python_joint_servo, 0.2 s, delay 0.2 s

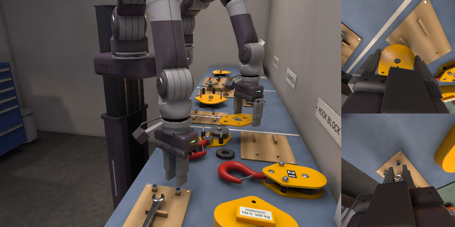R joints 39 50 21 87 0 21 -115, 388 -452 959, 0 0 -100, 97 -25 0, 25. L joints -32 52 17 82 -1 28 85, 447 -47 982, 2 0 -100, 79 -61 1, 93. Torso joints 880. Base. Camera 636 -892 1301, -48 81 -34, 86 50 -2
right.servo_j([0.677, 0.874, 0.373, 1.515, 0.002, 0.372, -2.001])
right.gripper.move(0.025)
left.servo_j([-0.551, 0.904, 0.296, 1.438, -0.022, 0.485, 1.478])
left.gripper.move(0.093)
torso.move(0.880)
base.move(0.000, 0.000, 0.000)

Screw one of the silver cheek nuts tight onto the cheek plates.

right.servo_j([0.677, 0.874, 0.374, 1.515, 0.003, 0.371, -2.001])
left.servo_j([-0.639, 0.815, 0.361, 1.564, -0.019, 0.391, 1.862])
left.gripper.move(0.053)
